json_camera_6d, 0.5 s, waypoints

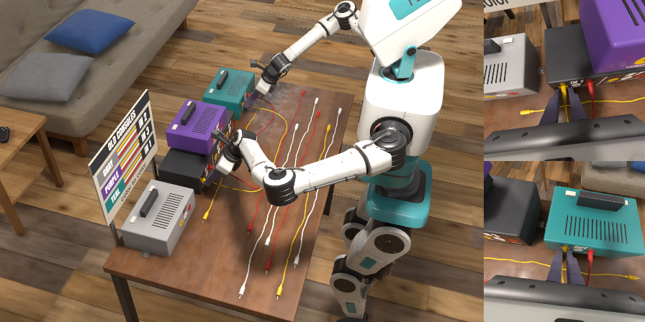R 24 -240 2085, -48 51 72, 31 -67 68, 11. L -115 65 1774, -48 51 71, 30 -66 69, 22. Base. Camera 1343, -1 -72 -70
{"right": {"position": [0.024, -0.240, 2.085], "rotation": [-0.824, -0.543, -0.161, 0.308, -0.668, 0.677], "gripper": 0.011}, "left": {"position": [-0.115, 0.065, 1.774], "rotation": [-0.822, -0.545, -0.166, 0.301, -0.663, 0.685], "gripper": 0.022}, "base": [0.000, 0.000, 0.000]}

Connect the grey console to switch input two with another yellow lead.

{"right": {"position": [0.026, -0.240, 2.083], "rotation": [-0.824, -0.543, -0.162, 0.308, -0.668, 0.677], "gripper": 0.022}, "left": {"position": [-0.115, 0.065, 1.772], "rotation": [-0.823, -0.544, -0.166, 0.301, -0.664, 0.684], "gripper": 0.022}, "base": [0.000, 0.000, 0.000]}
